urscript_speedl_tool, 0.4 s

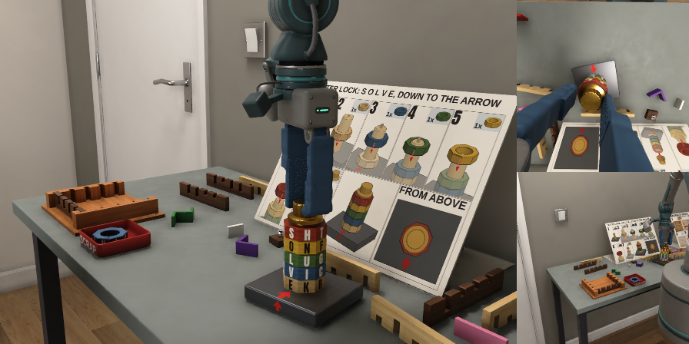R 54 203 680, 0 100 -1, -36 1 93, 42. Base. Camera 340, 0 24 97, 100 0 0

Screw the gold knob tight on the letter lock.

speedl(in_tool([0.035, -0.015, 0.001, -0.01, -0.01, -2.07]), a=5)
rq_move(136)
set_base([0.000, 0.000, 0.000])
